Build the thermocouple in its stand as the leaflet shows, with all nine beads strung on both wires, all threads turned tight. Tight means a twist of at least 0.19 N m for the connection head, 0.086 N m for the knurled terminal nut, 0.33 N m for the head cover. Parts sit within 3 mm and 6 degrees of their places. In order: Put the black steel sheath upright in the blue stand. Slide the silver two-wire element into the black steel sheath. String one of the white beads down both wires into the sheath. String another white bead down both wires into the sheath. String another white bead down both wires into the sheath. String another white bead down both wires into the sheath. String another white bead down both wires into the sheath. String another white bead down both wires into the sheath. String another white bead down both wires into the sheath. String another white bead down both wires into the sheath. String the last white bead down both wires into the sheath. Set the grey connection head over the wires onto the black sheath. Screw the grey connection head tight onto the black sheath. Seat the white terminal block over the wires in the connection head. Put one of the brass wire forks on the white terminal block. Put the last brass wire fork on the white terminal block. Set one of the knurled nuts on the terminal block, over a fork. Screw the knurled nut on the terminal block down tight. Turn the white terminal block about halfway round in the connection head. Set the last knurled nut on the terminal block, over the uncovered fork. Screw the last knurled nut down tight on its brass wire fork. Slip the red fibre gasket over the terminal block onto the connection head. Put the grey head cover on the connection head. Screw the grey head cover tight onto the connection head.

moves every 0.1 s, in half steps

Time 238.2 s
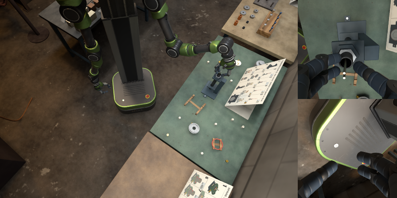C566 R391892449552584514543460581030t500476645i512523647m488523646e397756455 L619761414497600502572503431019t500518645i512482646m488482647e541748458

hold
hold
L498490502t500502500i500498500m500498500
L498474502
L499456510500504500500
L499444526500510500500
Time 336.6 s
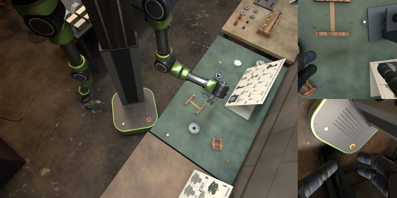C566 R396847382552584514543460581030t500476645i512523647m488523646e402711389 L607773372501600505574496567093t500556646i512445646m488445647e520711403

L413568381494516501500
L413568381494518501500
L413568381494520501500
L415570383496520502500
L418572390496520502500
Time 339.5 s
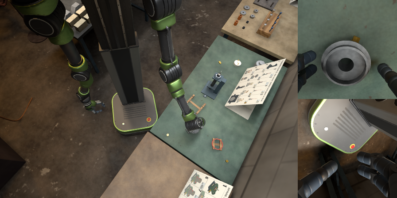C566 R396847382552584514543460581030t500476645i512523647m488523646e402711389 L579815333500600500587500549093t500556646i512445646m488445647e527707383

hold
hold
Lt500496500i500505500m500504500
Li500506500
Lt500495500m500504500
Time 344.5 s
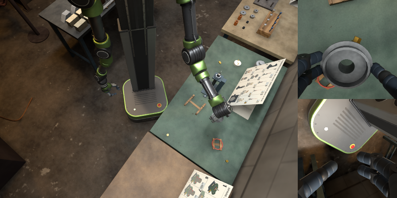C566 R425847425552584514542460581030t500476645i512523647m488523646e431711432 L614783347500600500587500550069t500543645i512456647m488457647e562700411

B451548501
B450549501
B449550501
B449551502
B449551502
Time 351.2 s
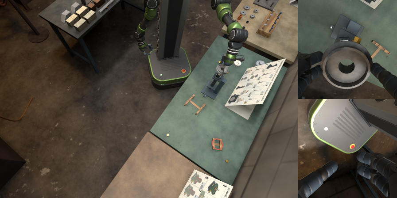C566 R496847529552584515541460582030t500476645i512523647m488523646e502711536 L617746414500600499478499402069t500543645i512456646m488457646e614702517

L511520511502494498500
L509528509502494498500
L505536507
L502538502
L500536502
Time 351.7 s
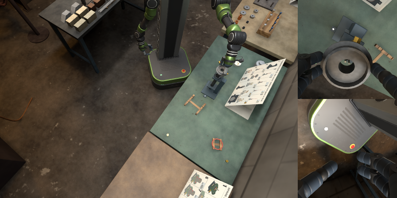C566 R496847529552584515541460582030t500476645i512523647m488523646e502711536 L619752415501600501482501402069t500543645i512456646m488457646e614703518

L500530502
L500518502
hold
hold
hold
L498500502498500500500
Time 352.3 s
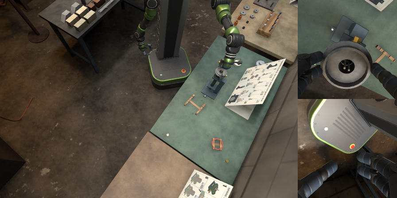C566 R496847529552584515541460582030t500476645i512523647m488523646e502711536 L619756415501600501482501402069t500543645i512456646m488457646e614703518

L496504502
L496508502
L498510502
L500512502
L500516502
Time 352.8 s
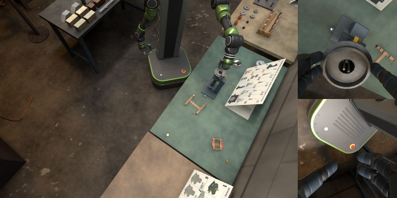C566 R496847529552584515541460582030t500476645i512523647m488523646e502711536 L618758415501600500482500402069t500543645i512456646m488457646e614703518

L502516502
L500514502
L500510502
L500504502
hold
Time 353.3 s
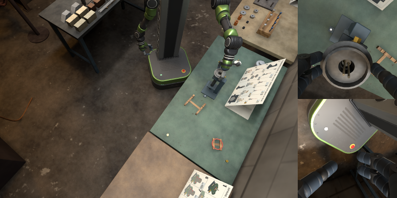C566 R496847529552584515541460582030t500476645i512523647m488523646e502711536 L618761415502600500482500402069t500543645i512456646m488457646e614703518

hold
L500502500498526504500t500488499i500510499m500510499
L500500500496556504500t500501500i500501500m500501500
L498498498494592503500t500501500i500501500m500501500
L496496498492620503500t500499500i500501500m500501500
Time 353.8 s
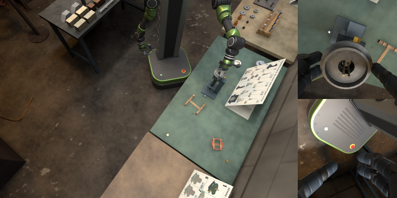C566 R496847529552584515541460582030t500476645i512523647m488523646e502711536 L618761415500600499458499409073t500545645i512455646m488455646e616702517

L494496497494636503500
L494496499495644506500t500494500i500505500m500504500
L494494503498646504500t500491500i500509500m500508500
L495494508500646504500t500489499i500511500m500511500
L497496508500636502500
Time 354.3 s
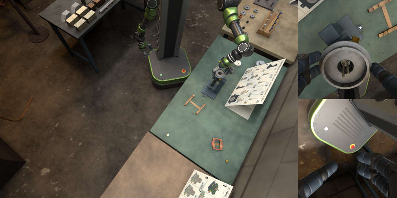C566 R496847529552584515541460582030t500476645i512523647m488523646e502711536 L618761415498600498401498486071t500542645i512454646m488455646e621693502

L497496508502622500500t500494500i500508500m500508500
L499490506502594498500t500498500i500502500m500502500
L502484504500562496500t500501500i500499500m500498500
L502486502500514498500t500502500i500497500m500497500
L502490502500470500500t500503500i500496500m500496500
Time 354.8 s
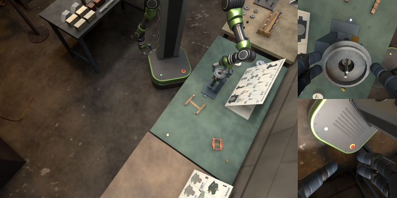C566 R496847529552584515541460582030t500476645i512523647m488523646e502711536 L618759415499600499411500545074t500544645i512453646m488454646e621683491

L500496504502422502500t500504500i500495500m500495500
L498496504504386504500t500506500i500498500m500498500
L496496504501364506500
L496496502499356506500
L496496498497352506500
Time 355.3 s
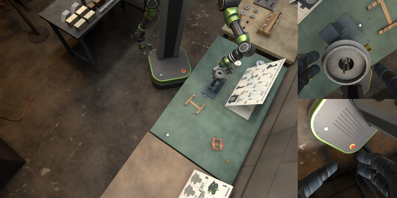C566 R496847529552584515541460582030t500476645i512523647m488523646e502711536 L618759415498600500402498481083t500550645i512450646m488450647e621695505

L499496494495354506500t500495500i500504500m500504500
L499496494496360504500i500505500m500505500
L501498494498374500500t500494500i500505500m500505500
L502508498500400498500i500505500m500505500
L504518502502434496500t500495500
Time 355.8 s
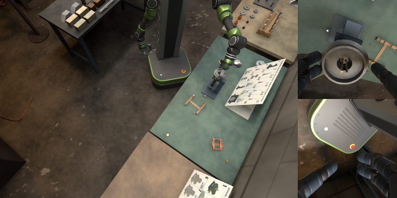C566 R496847529552584515541460582030t500476645i512523647m488523646e502711536 L618759414497600498462497407075t500545645i512453646m488454646e615703518

L502516504502486496500
L500510504500534496500t500496500i500504500
L498502500496582498500t500493500i500507500m500508500
L496498498494616499500t500492500
L496496500492636501500t500491499i500508500m500509500
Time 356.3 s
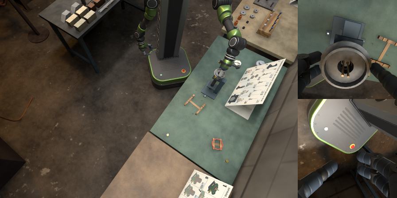C566 R496847529552584515541460582030t500476645i512523647m488523646e502711536 L618761414499600499447498415071t500543645i512454646m488454646e617701516

L496494502494646503500t500491499i500509500m500510500
L496496504496650504500
L495496508500650502500t500493500i500508500m500509500
L495496508500642502500i500507500m500508500
L497498510502628500500t500495500i500505500m500506500
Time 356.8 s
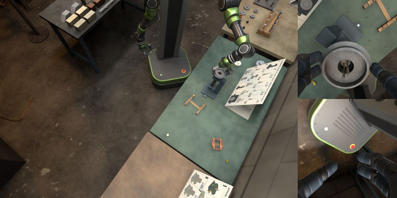C566 R496847529552584515541460582030t500476645i512523647m488523646e502711536 L618761415498600498400498492071t500543645i512455646m488455646e621691499

L499492506502600498500t500498500i500502500m500502500
L502488504500568496500t500500499i500499500m500499500
L504488502500522498500t500502500i500498500m500498500
L502492502500476498500t500503500i500497500m500497500
L500496504502428500500t500504500i500495500m500495500
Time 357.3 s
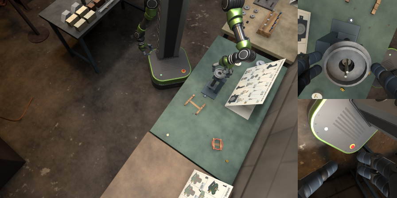C566 R496847529552584515541460582030t500476645i512523647m488523646e502711536 L618760415499600499409499541075t500545645i512453646m488453646e622684492

L495496506504388504500t500505500i500497500m500497500
L496494504501366506500m500499500
L496494502499356508500
L496494498497354506500
L499496494497352506500t500496500i500504500m500504500
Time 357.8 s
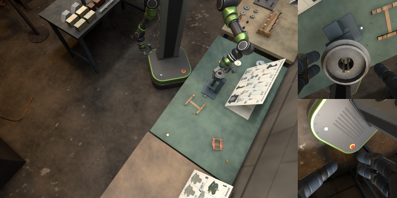C566 R496847529552584515541460582030t500476645i512523647m488523646e502711536 L618759415497600500412498453083t500550645i512451647m488450647e620697508

L499496494496360504500t500494500i500505500m500505500
L501498494496372500500i500505500m500505500
L502506498498398498500t500499500i500501500m500501500
L504516502502428496500t500496500i500504500m500504500
L502518504502480496500t500496500
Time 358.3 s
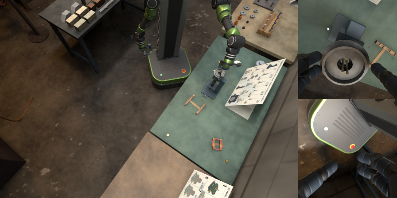C566 R496847529552584515541460582030t500476645i512523647m488523646e502711536 L618760414498600498477497403075t500545645i512453646m488453646e615703518

L502512504502530496500t500494500i500506500m500506500
L498502500498578498500t500493500i500507500m500507500
L496496498494612499500t500492500i500508500m500508500
L496494498492634501500t500491499i500508500m500509500
L496494500494644503500t500491499i500509500
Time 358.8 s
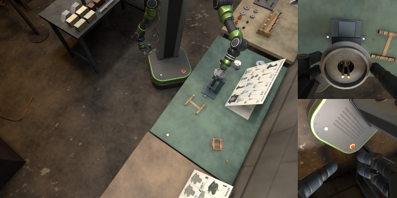C566 R496847529552584515541460582030t500476645i512523647m488523646e502711536 L618761414499600498432498427071t500543645i512455646m488454646e618700514

L494494503496648504500t500492499i500508500
L495494508500648504500t500493500i500507500m500508500
L495494508502642502500t500494500m500507500
L497496510502630500500t500495500i500505500m500506500
L499492508502602498500t500498500i500502500m500502500
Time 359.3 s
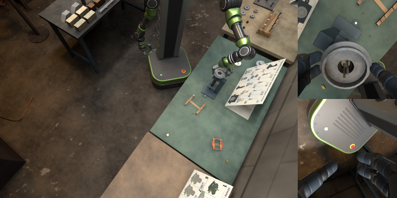C566 R496847529552584515541460582030t500476645i512523647m488523646e502711536 L618761415498600499401498510071t500543645i512455647m488454646e622688496

L502486504500570496500t500500499i500499500m500499500
L504486502500524496500t500502500i500498500m500498500
L504490502500480498500t500503500i500497500m500497500
L502496504502430500500t500504500i500495500m500495500
L497498506504392504500t500506500i500497500m500497500
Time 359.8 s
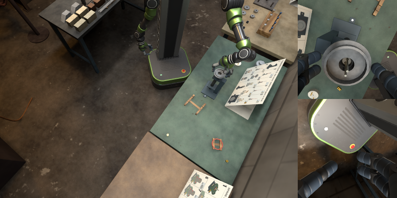C566 R496847529552584515541460582030t500476645i512523647m488523646e502711536 L618760415499600499405500532077t500546645i512452647m488451646e622686493

L496496504501366506500m500499500
L494494501499356506500m500501500
L496494498497354506500
L497494494497354506500t500497500i500502500m500503500
L499496494496360504500t500494500i500505500m500505500
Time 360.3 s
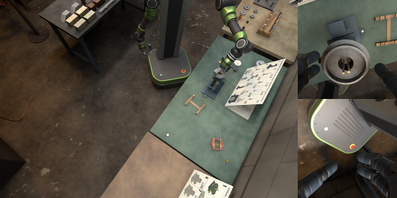C566 R496847529552584515541460582030t500476645i512523647m488523646e502711536 L618759415497600499422497437083t500550645i512451647m488451646e619699511

L501498494496370502500m500505500
L504506498498394498500t500495500i500505500m500505500
L504514502502422496500t500498500i500501500m500502500
L504516504504452496500t500495500i500504500m500505500
hold
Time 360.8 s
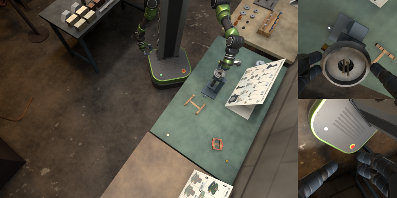C566 R496847529552584515541460582030t500476645i512523647m488523646e502711536 L618761415498600499483498402073t500544645i512454646m488454646e615703518

Lt500493500i500506500m500507500
Lt500492500i500507500m500508500
Lt500491499i500508500m500509500
Lt500491499i500509500m500510500
L500500502500510498500m500509500
L498500502500534498500t500493500i500507500m500508500
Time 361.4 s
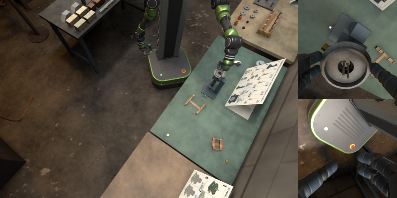C566 R496847529552584515541460582030t500476645i512523647m488523646e502711536 L618761414499600499486499401071t500543645i512455647m488454646e614703518

L498498502498566498500t500494500m500507500
L496496500496600500500i500506500
L494496497494624501500
L494494499494640503500
L494494503496646504500
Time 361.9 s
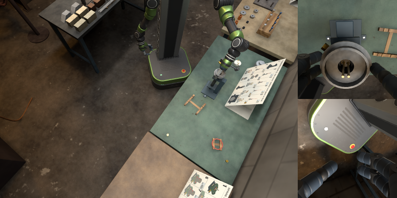C566 R496847529552584515541460582030t500476645i512523647m488523646e502711536 L618761415500600499434499425071t500543645i512455647m488455646e618700512

L493494505498648504500
L495496510502646502500
L495496510504636500500i500507500
L497496510504618500500t500495500i500504500m500505500
L499490508502588498500t500499500i500501500m500501500
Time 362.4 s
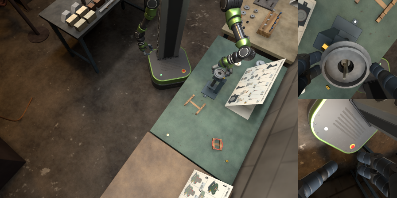C566 R496847529552584515541460582030t500476645i512523647m488523646e502711536 L618761415499600499402499518071t500543645i512455647m488454646e621686494

L504486504500552496500t500501500i500499500m500499500
L504490502500506496500t500503500i500498500m500498500
L502494502500460498500t500504500i500497500m500497500
L500498504502414500500t500507500i500496500m500496500
L498496504502380504500i500498500m500498500
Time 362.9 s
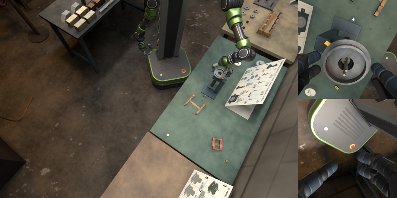C566 R496847529552584515541460582030t500476645i512523647m488523646e502711536 L618760415500600500406500533077t500546646i512452647m488452646e621686494

L496494502499360506500
L496494500497354506500
L496494498496352504500
L499496494496356504500t500495500i500505500m500505500
L501496494494362501500
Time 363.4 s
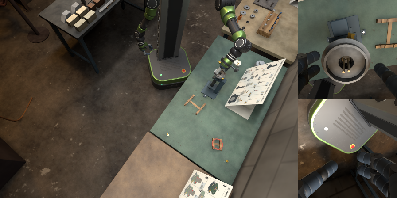C566 R496847529552584515541460582030t500476645i512523647m488523646e502711536 L618759415498600500428498431082t500550646i512451647m488451646e618700513

L503500494496378500500t500495500m500505500
L502510498498406496500t500499500i500501500m500501500
L504518502503444494500t500494500i500504500m500505500
L502516504502494496500i500505500
L502506504500544498500t500494500i500506500m500506500
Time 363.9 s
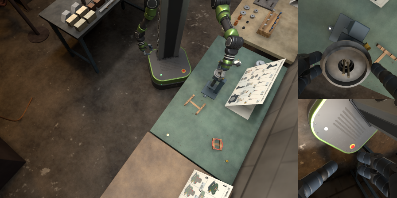C566 R496847529552584515541460582030t500476645i512523647m488523646e502711536 L618761415500600499478499402073t500544646i512454647m488455646e615703518

L498498500496590500500t500493500i500507500m500507500
L496496498494620501500t500491499i500507500m500508500
L496496500494638501500t500490499i500508500
L496494502496646504500t500490499i500509500m500509500
L496494504498650504500t500490499i500510499m500510499
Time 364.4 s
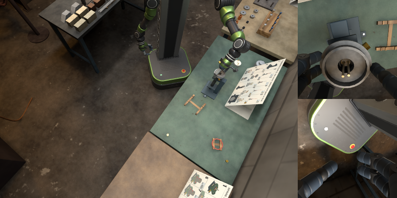C566 R496847529552584515541460582030t500476645i512523647m488523646e502711536 L618761415500600498415499447071t500543645i512455647m488455646e619698510

L495494506500648504500
L497496508502640502500t500491500i500509500m500509500
L497496508502624500500t500494500i500506500m500506500
L499490506502594498500t500498500i500502500m500502500
L502486504502558496500t500501500i500499500m500499500
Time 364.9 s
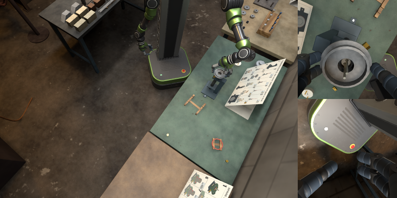C566 R496847529552584515541460582030t500476645i512523647m488523646e502711536 L618761415499600500407499536072t500544645i512454647m488455646e621685493

L502488502502512498500t500502500i500498500m500498500
L502492502500466498500t500504500i500497500m500496500
L498496504502418502500t500505500i500495500m500495500
L496496504502384504500t500505500i500498500m500497500
L496494504499362506500i500499500
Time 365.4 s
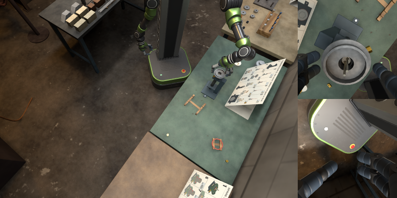C566 R496847529552584515541460582030t500476645i512523647m488523646e502711536 L618760415500600501400500509081t500549646i512450647m488451646e621689497

L496494500497354506500
L496496498496352504500
L499496494496354504500t500495500i500505500m500505500
L501496494496362502500
L503500494496376500500t500495500i500505500m500505500
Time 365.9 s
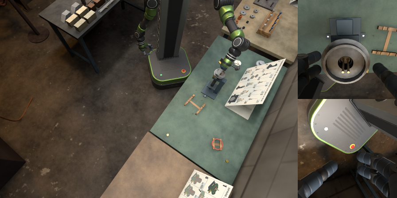C566 R496847529552584515541460582030t500476645i512523647m488523646e502711536 L618759415498600499442498419076t500547646i512453647m488453646e617701515

L502510498498404496500t500499500i500501500m500501500
L504518502500438496500t500495500i500504500m500504500
L501516506502490496500
L500508504502540496500t500494500i500506500m500507500
L498500500498586498500t500493499i500506500m500508500
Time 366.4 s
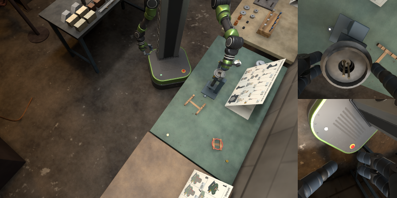C566 R496847529552584515541460582030t500476645i512523647m488523646e502711536 L618761415500600499477499403072t500544646i512455647m488454646e615703518

L496496498494618501500t500492499i500507500
L496494500494636503500t500491499i500508500m500509500
L494494501496646504500t500490500i500509500m500510500
L493494505498648504500
L495494508502648504500t500492500i500508500m500509500
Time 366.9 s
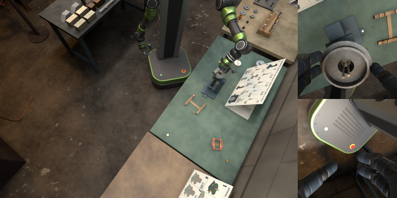C566 R496847529552584515541460582030t500476645i512523647m488523646e502711536 L618761415500600498411499455071t500543645i512455647m488455646e620696507

L495496510502638502500t500493500
L497496510504624500500t500495500i500506500m500507500
L499492508502596498500t500498500i500502500m500502500
L502486504502562496500t500501500i500499500m500499500
L502488504502514496500t500502500i500498500m500498500
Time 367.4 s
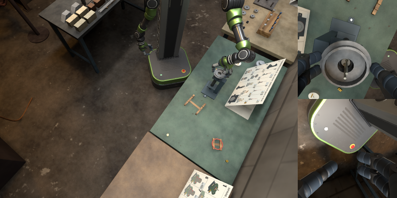C566 R496847529552584515541460582030t500476645i512523647m488523646e502711536 L618761415499600500408499540072t500543646i512454647m488454646e621683491

L502492502500470496500t500503500i500497500m500497500
L500496504502422500500t500505500i500496500m500495500
L498496504502386504500t500506500i500498500m500498500
L498494504499364506500i500499500
L496494502497356506500
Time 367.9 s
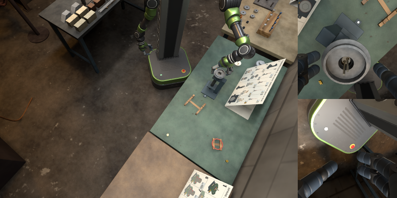C566 R496847529552584515541460582030t500476645i512523647m488523646e502711536 L618760415499600501400499491082t500550646i512451647m488450647e621692501

L496496498497352506500
L499496494496354504500t500496500i500504500m500504500
L499498494496360502500m500505500
L501498494496374500500t500496500i500504500m500505500
L502506498498400496500t500500499i500500499m500501500
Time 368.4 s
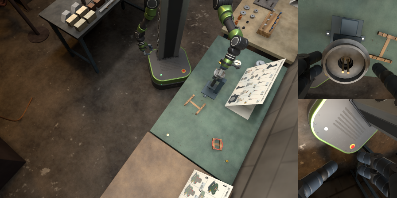C566 R496847529552584515541460582030t500476645i512523647m488523646e502711536 L618759415498600499455498411076t500547646i512454647m488454646e616702517

L506514503503428494500t500495500i500504500m500504500
L504514504502458496500t500495500
Lt500493500i500506500m500506500
L502504504500494498500t500493500i500507500m500507500
Lt500492500m500508500
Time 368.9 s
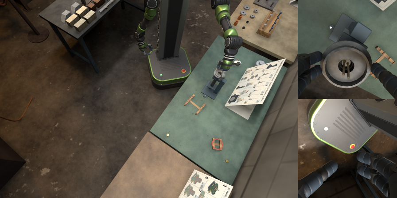C566 R496847529552584515541460582030t500476645i512523647m488523646e502711536 L618761415500600500486500401072t500544645i512455646m488455646e614703518

Lt500491500i500508500m500509500
Lt500490499i500509500
L500502502500514500500t500489499m500509500
L500502502500540500500
L500502500498574500500t500491500m500508500
